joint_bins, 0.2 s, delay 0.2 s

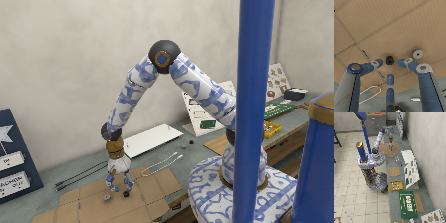R joints -49 37 1 107 -1 36 26, 356 343 55, 1 0 -100, 92 40 1, 38, tips 0 -27 147, 23 14 146, -23 14 147. Torso joints 585. Base. Camera -273 453 594, 82 -45 -36, -52 -85 -10

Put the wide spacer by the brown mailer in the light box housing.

128 133 128 128 128 123 128 69 128 128 128 128 128 128 128 128 128 128 128 128 128
